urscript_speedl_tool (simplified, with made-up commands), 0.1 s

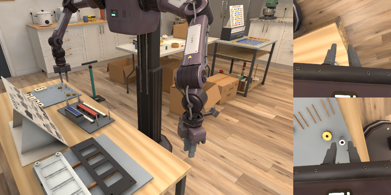R -611 551 1365, 0 100 0, 89 0 45, 26. L 148 501 552, 0 100 0, 28 0 -96, 26. Base. Camera 618, -1 46 89, 100 1 0

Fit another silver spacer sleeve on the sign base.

right: speedl(in_tool([-0.008, -0.002, 0.100, 0.00, 0.00, 0.00]), a=5)
right: rq_move(195)
left: speedl(in_tool([0.000, 0.000, 0.000, 0.00, 0.00, 0.00]), a=5)
left: rq_move(195)
set_base([0.000, 0.000, 0.00])
